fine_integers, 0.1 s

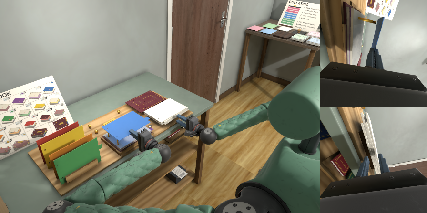R 748 -282 841, 100 0 0, 0 -1 100, 27. L 784 25 900, 100 0 -1, 1 0 100, 1. Base. Camera -32 616 1733, 60 -57 -56, -70 -72 -1
74754,-28227,84136,12142,12021,12137,2741,78441,2463,89980,12101,12172,12084,84,0,0,0

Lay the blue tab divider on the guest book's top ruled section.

74769,-28176,84142,12137,12019,12139,2741,78459,2250,89676,12142,12140,12117,0,5,2,-3
